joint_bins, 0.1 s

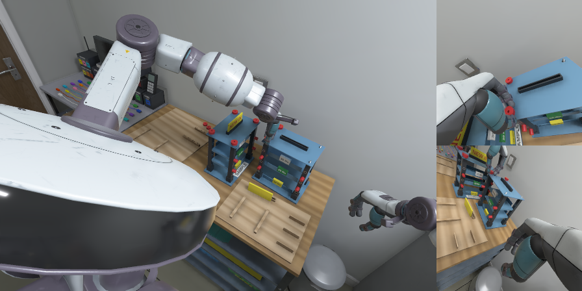R joints 119 59 -111 101 99 -40 -10, 732 -244 196, 1 0 -100, 67 74 1, 31, tips 22 32 153, 33 84 154, 9 83 154. L joints 137 39 -126 107 68 -68 97, 764 188 266, 0 1 -100, -91 -41 0, 19, tips 23 -37 153, 33 -76 154, 9 -77 154. Torso joints 513. Base. Camera 68 -180 890, 54 51 -67, 72 -69 5

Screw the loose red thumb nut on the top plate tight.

128 128 128 128 128 128 128 66 128 128 128 128 128 128 128 128 128 129 134 126 127 134 151 90 8 128 128 128 128 128 128 128 128 128 128 128 128 128
